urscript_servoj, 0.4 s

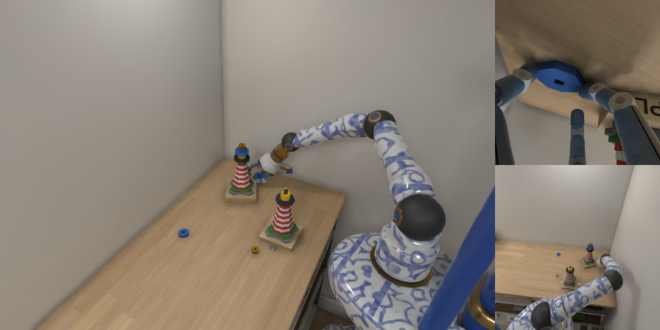R joints 53 72 55 83 -68 27 -79, 698 -161 19, 53 12 -84, -15 99 5, 50, tips 0 -57 147, 7 6 147, -29 17 147. Torso joints 532. Base. Camera -1 739 843, 53 -64 -56, -76 -65 2
servoj([0.9265, 1.2485, 0.9547, 1.4433, -1.1782, 0.4682, -1.3708])
rq_move(165)
set_thumb([0.000, -0.057, 0.147])
set_index([0.007, 0.006, 0.147])
set_middle([-0.029, 0.017, 0.147])
set_torso([0.532])
set_base([0.000, 0.000, 0.0000])

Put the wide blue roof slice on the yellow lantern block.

rq_move(193)
set_thumb([0.000, -0.043, 0.145])
set_index([0.008, -0.001, 0.145])
